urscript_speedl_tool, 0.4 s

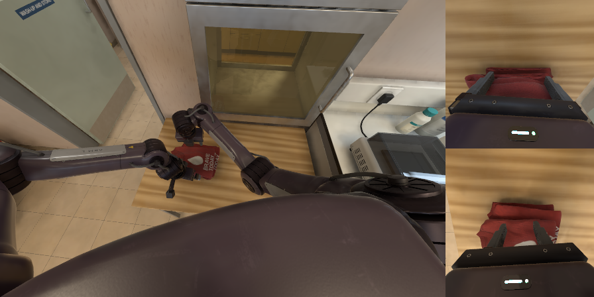R -138 609 396, 1 98 21, 100 -1 0, 57. L -166 656 250, 5 97 24, -97 -1 23, 110. Base. Camera 741, 0 86 51, 100 0 0

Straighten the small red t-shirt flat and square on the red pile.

speedl(in_tool([0.007, -0.008, 0.002, 0.05, -0.04, -0.39]), a=5) # right
rq_move(140) # right
speedl(in_tool([0.000, 0.000, 0.000, 0.00, 0.00, 0.00]), a=5) # left
rq_move(1) # left
set_base([0.000, 0.000, 0.000])
